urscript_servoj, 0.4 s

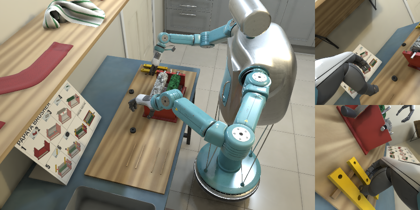R joints 38 38 -23 85 73 -72 -73, 549 -273 29, 30 -5 -95, 17 99 0, 33, tips 16 23 125, 21 71 125, 4 71 125. L joints 99 75 -86 117 72 -45 25, 530 283 242, 24 -10 -97, -88 40 -26, 59, tips 15 -10 124, 21 -83 125, 4 -84 125. Torso joints 300. Base. Camera 366 1063 1086, 8 -70 -71, -100 -10 -2
servoj([0.6631, 0.6668, -0.3929, 1.4833, 1.2675, -1.2608, -1.2811]) # right
rq_move(167) # right
set_thumb([0.016, 0.023, 0.125]) # right
set_index([0.021, 0.071, 0.125]) # right
set_middle([0.004, 0.071, 0.125]) # right
servoj([1.7219, 1.3070, -1.5088, 2.0405, 1.2647, -0.7869, 0.4412]) # left
rq_move(98) # left
set_thumb([0.015, -0.010, 0.124]) # left
set_index([0.021, -0.083, 0.125]) # left
set_middle([0.004, -0.084, 0.125]) # left
set_torso([0.300])
set_base([0.000, 0.000, 0.0000])

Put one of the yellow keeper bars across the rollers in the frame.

rq_move(206) # right
set_thumb([0.015, 0.031, 0.125]) # right
set_index([0.021, 0.061, 0.126]) # right
set_middle([0.004, 0.062, 0.126]) # right
set_base([0.000, 0.000, 0.0001])
